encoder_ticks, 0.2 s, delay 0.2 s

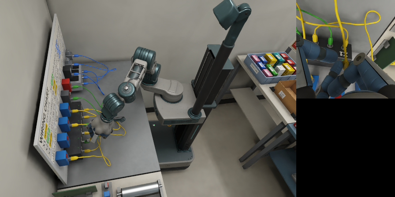R joints 21 -85 29 80 29 54 -25, 529 336 997, 36 9 -93, 40 88 24, 33, tips 0 -31 128, -24 0 98, 0 21 154, -21 0 154. Torso joints 569. Base. Camera 414 835 1916, -15 -62 -77, -99 12 10
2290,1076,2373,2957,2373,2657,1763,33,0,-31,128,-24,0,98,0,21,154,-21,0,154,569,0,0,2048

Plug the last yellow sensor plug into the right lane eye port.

2204,1184,2428,2866,2467,2664,1778,18,0,-31,128,-23,0,98,0,11,149,-10,0,149,569,0,0,2048
